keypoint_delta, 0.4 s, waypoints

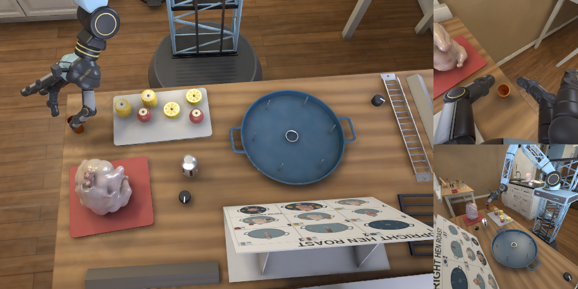R -389 856 456, -42 64 -64, -84 1 55, 45, tips 0 -35 176, 30 120 161, 0 33 178, -30 120 161. Camera 949, 3 92 40, 100 -3 0

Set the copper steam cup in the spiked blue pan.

R510504511504501498496501503t500499499i500505495m500500500r500505495
